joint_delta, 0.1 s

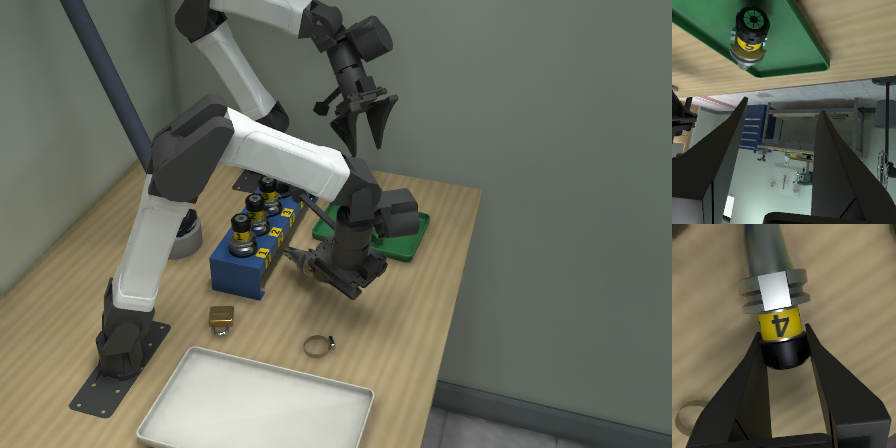R joints 32 23 97 59 73 56, 308 -47 54, -14 26 -95, 43 88 18, 33. L joints -1 -32 133 45 62 -35, 298 247 127, 51 -46 -73, 67 74 1, 54. Camera 577 -950 851, -22 77 -60, 96 28 2

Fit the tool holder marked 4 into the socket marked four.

R520506415549546510490
